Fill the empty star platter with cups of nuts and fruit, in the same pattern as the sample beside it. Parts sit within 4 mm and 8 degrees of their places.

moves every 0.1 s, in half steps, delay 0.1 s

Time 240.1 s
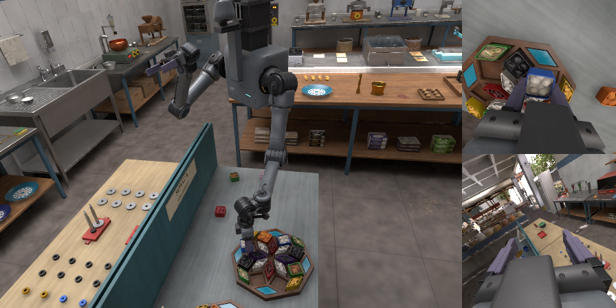C533 R417592550441508420423526559094e418667624 L498765468500600500489500599051e537705546

L528498394500496500500e511454399
L525498402498496500500e515448403
L523500414e509448416
L516504441500498500500
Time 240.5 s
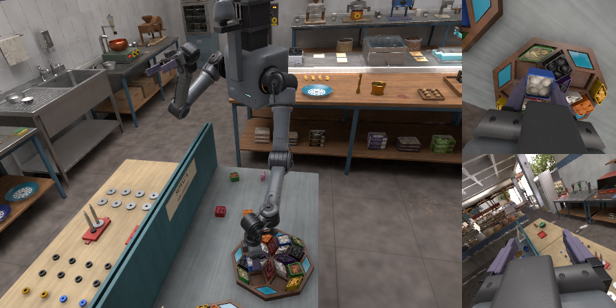C533 R417592550441508420423526559094e418667624 L504765445500600500486500599051e539695524

L510504467
L503504486
hold
L498502502
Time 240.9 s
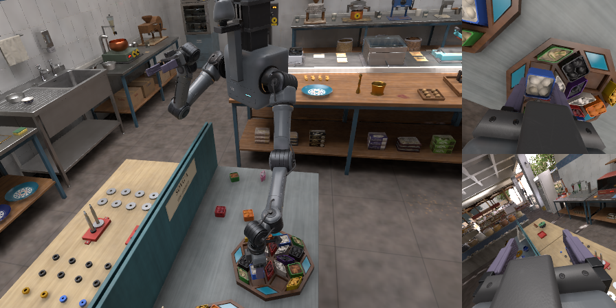C533 R417592550441508420423526559094e418667624 L506766438500600500486500599051e540688515

hold
hold
hold
L502514500
L502528502
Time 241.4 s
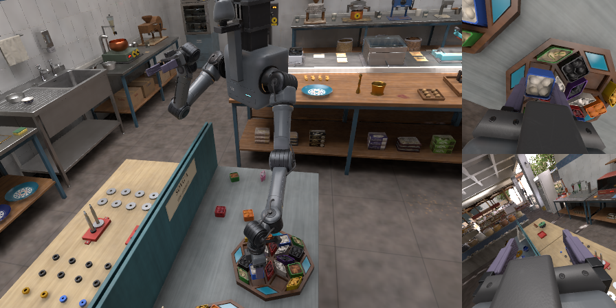C533 R417592550441508420423526559094e418667624 L506766439500600500486500599051e540688515

L500536500
L500538500
L500532498
L502526500
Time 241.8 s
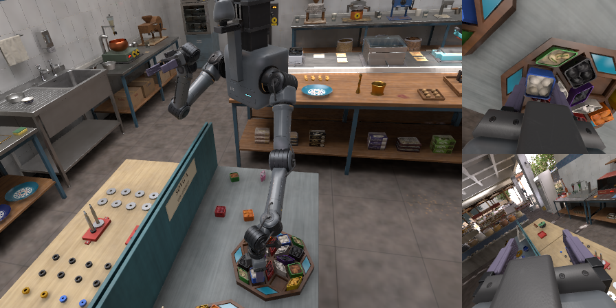C533 R417592550441508420423526559094e418667624 L506773439500600501486500599051e539687513

L500516500
L500510500500498500510
L500504500500498500505
hold
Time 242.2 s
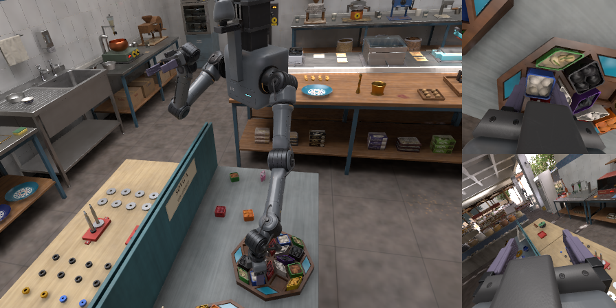C533 R417592550441508420423526559094e418667624 L506778439500600500485500599051e538685512

hold
hold
hold
hold
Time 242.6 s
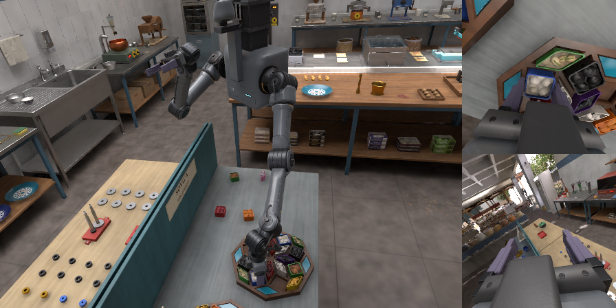C533 R417592550441508420423526559094e418667624 L506778439500600500485500599056e538685512

L500492500
L500482500
L500474500
L500468502500500500510
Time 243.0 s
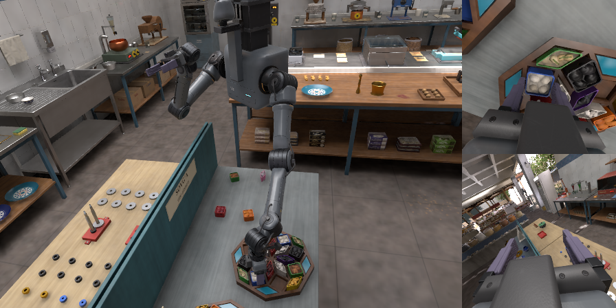C533 R417592550441508420423526559094e418667624 L506775439500600500485500599056e539686513

L499472512500498500500
L497482530500492500500
L492492559500484500500
L489500585500478500500
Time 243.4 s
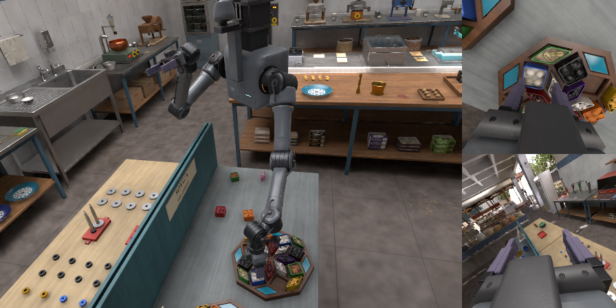C533 R417592550441508420423526559094e418667624 L505769443500600500481500598058e541691518

L487504601500474500500
L486502607502470500500
L486500609502470500500
L486500611500470500500
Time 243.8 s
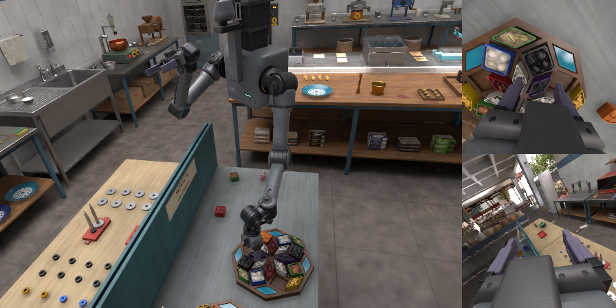C533 R417592550441508420423526559094e418667624 L503769463500600500464500593066e541703540

L486502613500470500500
L484502613502470500500
L484502609502470500500
L484502609500472500500
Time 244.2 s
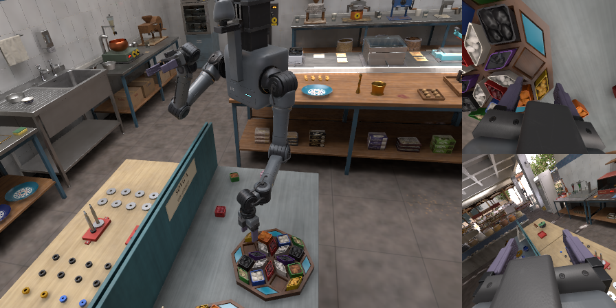C533 R417592550441508420423526559094e418667624 L500769491500600500441500580066e544709563

L484502611500472500500
L484500611502470500500
L486500607502470500500
L486500607500470500500
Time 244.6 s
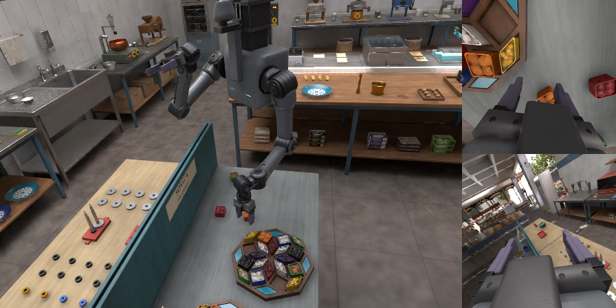C533 R417592550441508420423526559094e418667624 L496769515500600500424500565066e554709580

L486502609500472500500
L484502609500472500500
L484500607502470500500
L484500607502470500500
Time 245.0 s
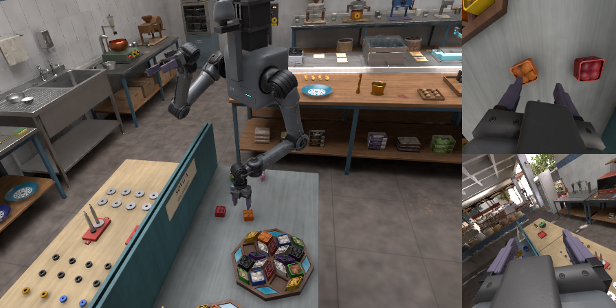C533 R417592550441508420423526559094e418667624 L493770540500600499411501546066e569705584

L484500609500470502500
L486500609500472502500
L486500609502472500500
L482500609502470500500
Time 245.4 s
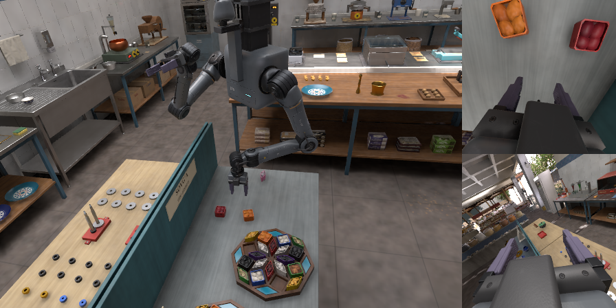C533 R417592550441508420423526559094e418667624 L490769564500600499403500525066e579703575

L482500611502470500500
L484500609502470500500
L484500611500470500500
L486502609500472500500
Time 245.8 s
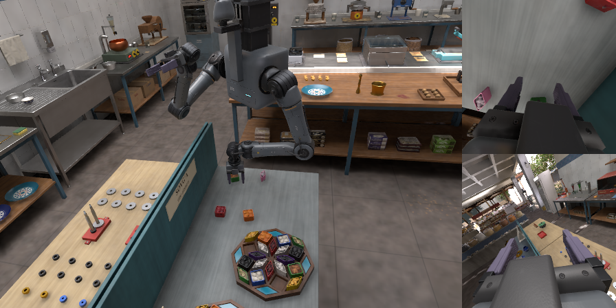C533 R417592550441508420423526559094e418667624 L487769589500600500400500502066e574705563

L487502601502474500500
L488504591502476500500
L491510563502484500500
L494512536500490500500
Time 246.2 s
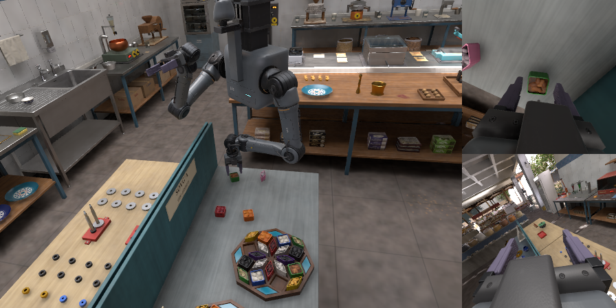C533 R417592550441508420423526559094e418667624 L484770610500600500402500483066e561708561

L498510516
L498508504
hold
hold
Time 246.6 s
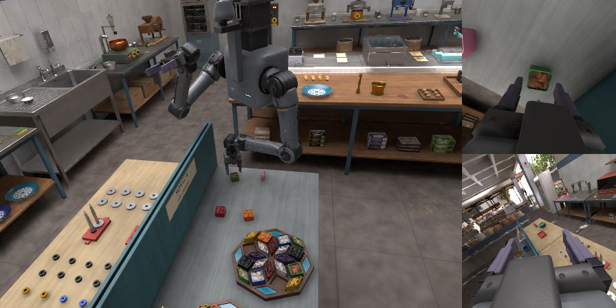C533 R417592550441508420423526559094e418667624 L484773613500600499402500479066e558708563

hold
L500512500
L500526500
L500532502
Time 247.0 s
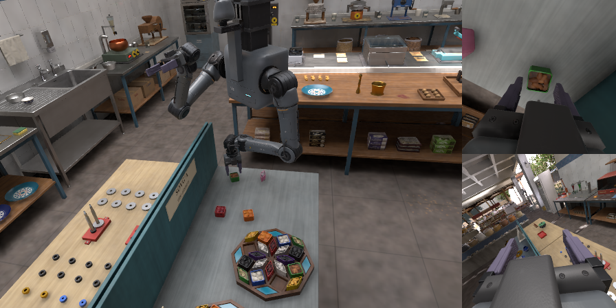C533 R417592550441508420423526559094e418667624 L484775613500600500402500480066e558708564

L500530500
L502522500502500502500
L502512500
L500504500500500500500
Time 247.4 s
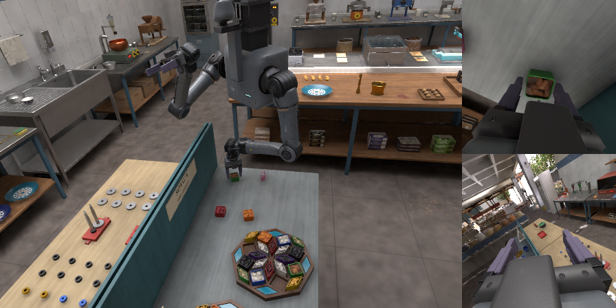C533 R417592550441508420423526559094e418667624 L484780613500600500402500480066e559708566

hold
hold
L500500498500500500481
hold
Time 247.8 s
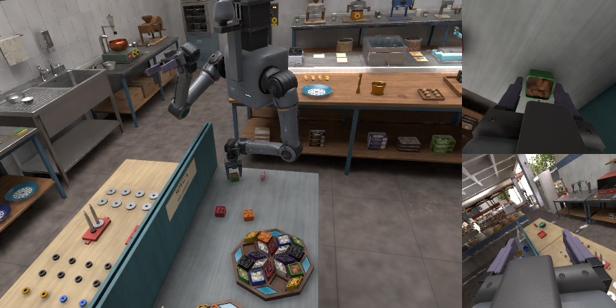C533 R417592550441508420423526559094e418667624 L484780613500600500402500480066e559708566

L500500500
hold
hold
hold
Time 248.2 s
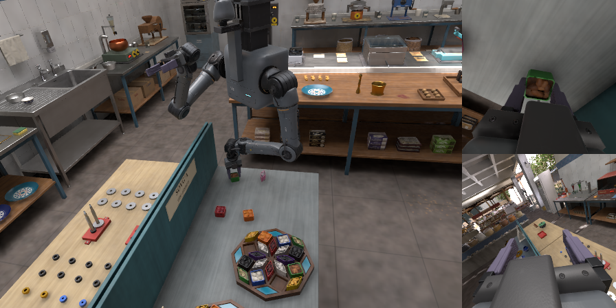C533 R417592550441508420423526559094e418667624 L484780613500600500402500480051e559708566

hold
L500492500500500500495
L500482498
L502468486
L503454470
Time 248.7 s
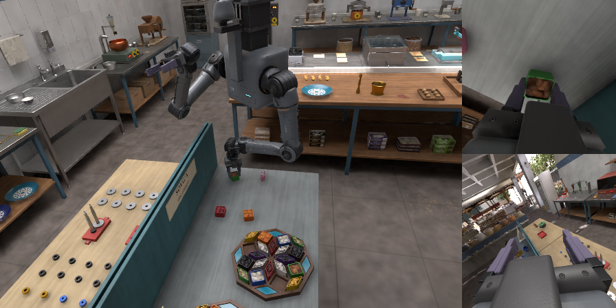C533 R417592550441508420423526559094e418667624 L484778612500600500402500480051e559708565

L506448442
L509450418
L513462403
L513478397500502500500
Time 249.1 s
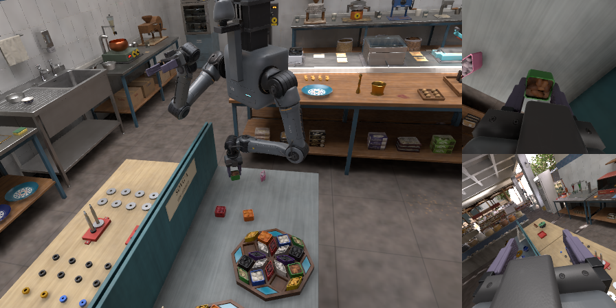C533 R417592550441508420423526559094e418667624 L485768601500600501402500480051e565707560

L512490393
L512498393498502500500
L510500392e529492547
L510502392
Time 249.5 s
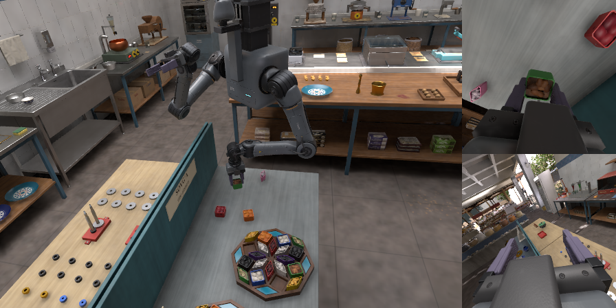C533 R417592550441508420423526559094e418667624 L488765574500600501402500481051e577704565

L512502393498502500500
L512500393
L512500391
L512502393
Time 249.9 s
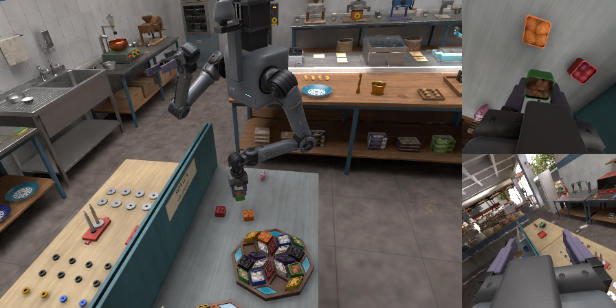C533 R417592550441508420423526559094e418667624 L491765553500600500402500482051e577704578

L512502393500502500500
L510500392
L510500392
L510500392
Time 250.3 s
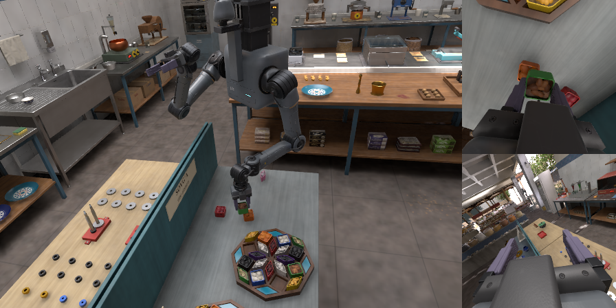C533 R417592550441508420423526559094e418667624 L494765526500600501401500483051e566706584

L510500392498502500500
L510500392
L510500390
L512500393500502500500
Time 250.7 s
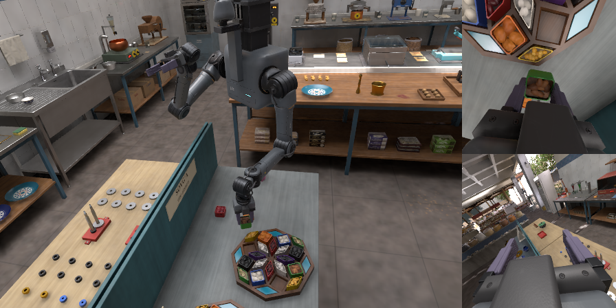C533 R417592550441508420423526559094e418667624 L496765502500600500401500484051e552709576

L511500399
L509500413
L507502438
L504504466
